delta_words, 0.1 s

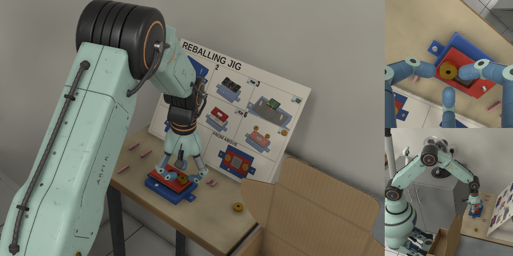R 2 746 808, 1 100 0, -82 0 57, 32, tips 0 -27 133, 20 11 131, -19 11 131. Camera 1608, 2 59 80, 100 -4 0

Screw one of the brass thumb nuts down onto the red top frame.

R down 3 ccw 27 open 1t500503499i502501501m498501501
